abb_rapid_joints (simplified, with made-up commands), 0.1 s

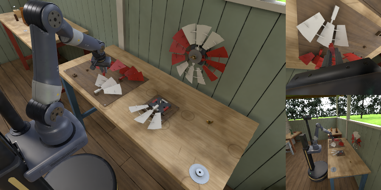R joints -21 27 98 11 37 -27, 485 192 139, 25 22 -94, -64 77 1, 13. Torso joints 525. Base. Camera -10 -612 779, 55 49 -68, 70 -71 4
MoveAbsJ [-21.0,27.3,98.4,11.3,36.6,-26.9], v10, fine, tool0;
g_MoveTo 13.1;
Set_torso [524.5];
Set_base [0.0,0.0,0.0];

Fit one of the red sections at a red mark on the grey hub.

MoveAbsJ [-11.8,28.1,97.2,18.0,40.4,-49.3], v400, fine, tool0;
g_MoveTo 0.1;
